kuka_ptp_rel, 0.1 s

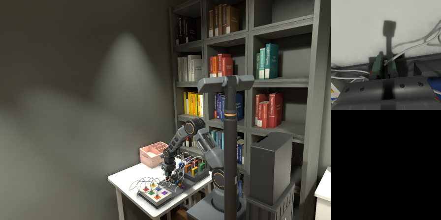R joints 2 35 105 0 29 -1, 549 -16 34, 20 -1 -98, -1 -100 0, 11. Torso joints 400. Base. Camera -434 832 762, 74 -65 -18, -67 -74 -6

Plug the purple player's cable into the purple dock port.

PTP_REL {A1 -0.11, A2 1.09, A3 -1.93, A4 -0.26, A5 3.70, A6 0.28}
GRIP(9.0)
